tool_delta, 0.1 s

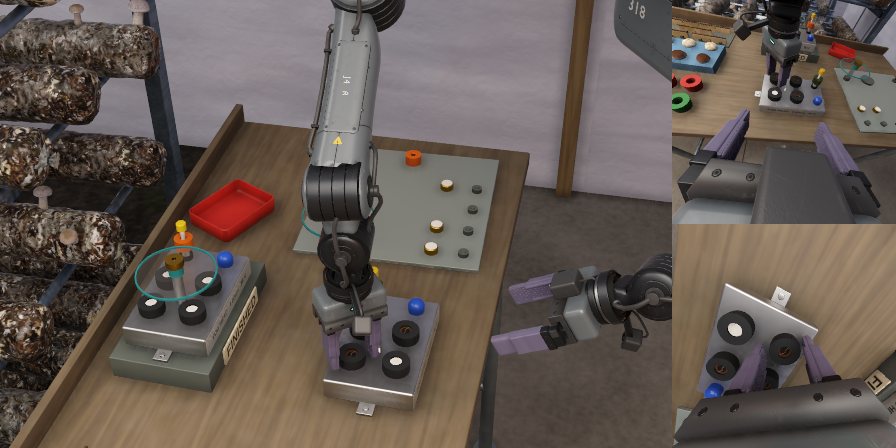R -24 1052 1055, 0 100 0, -93 0 -37, 51. L 195 949 1005, -81 50 30, 35 0 94, 94. Base. Camera 1111, -3 61 79, 100 5 0

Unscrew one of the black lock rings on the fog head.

R500500500500500552500 B500500500
